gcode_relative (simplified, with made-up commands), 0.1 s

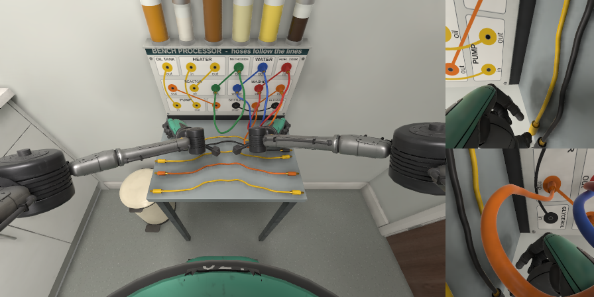R 551 -228 31, 4 -71 -70, 100 -2 9, 10, tips 15 29 124, 15 65 125, 7 43 74, -10 40 66, -21 39 60. L 548 203 31, 6 71 -71, -100 0 -8, 10, tips 15 -29 124, 15 -65 126, 6 -43 74, -10 -41 66, -22 -39 60. Base. Head 0 50. Camera 102 0 579, 60 0 -80, 0 -100 0

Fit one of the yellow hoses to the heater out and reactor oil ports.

T1 G91 G1 X-0.2 Y0.2 Z-4.2 A-0.1 B-0.2 C0.3 S9.9
T2 G91 G1 X-0.1 Y-0.2 Z-4.5 A0.0 B0.0 C0.0 S10.4
